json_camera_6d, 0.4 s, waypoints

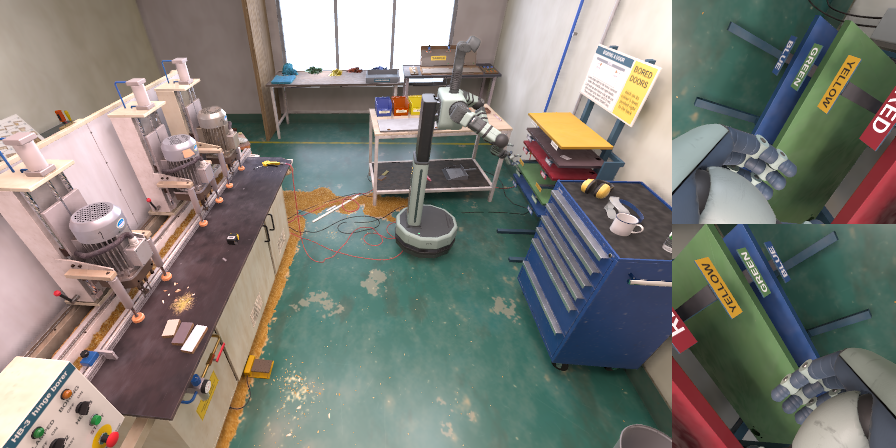R 1308 -461 2408, 99 -14 -3, 13 79 60, 38, tips 12 14 104, 17 65 105, 3 65 105, -10 65 102. L 1326 -569 2548, 95 8 -29, -12 -77 -63, 38, tips 13 -15 104, 18 -65 105, 3 -65 105, -10 -65 102. Base. Camera 2047, -4 -79 -61
{"right": {"position": [1.308, -0.461, 2.408], "rotation": [0.062, 0.598, -0.799, 0.130, 0.789, 0.601], "gripper": 0.038, "thumb": [0.012, 0.014, 0.104], "index": [0.017, 0.065, 0.105], "middle": [0.003, 0.065, 0.105], "ring": [-0.010, 0.065, 0.102]}, "left": {"position": [1.326, -0.569, 2.548], "rotation": [0.274, -0.631, 0.726, -0.121, -0.771, -0.625], "gripper": 0.038, "thumb": [0.013, -0.015, 0.104], "index": [0.018, -0.065, 0.105], "middle": [0.003, -0.065, 0.105], "ring": [-0.010, -0.065, 0.102]}, "base": [0.000, 0.000, 0.000]}

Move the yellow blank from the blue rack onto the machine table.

{"right": {"position": [1.363, -0.568, 2.311], "rotation": [0.077, 0.609, -0.790, 0.089, 0.785, 0.614], "gripper": 0.038, "thumb": [0.012, 0.015, 0.103], "index": [0.018, 0.065, 0.105], "middle": [0.003, 0.065, 0.105], "ring": [-0.010, 0.065, 0.102]}, "left": {"position": [1.380, -0.671, 2.456], "rotation": [0.269, -0.618, 0.739, -0.081, -0.779, -0.622], "gripper": 0.038, "thumb": [0.013, -0.015, 0.104], "index": [0.018, -0.065, 0.105], "middle": [0.003, -0.065, 0.105], "ring": [-0.010, -0.065, 0.102]}, "base": [0.000, 0.000, 0.000]}
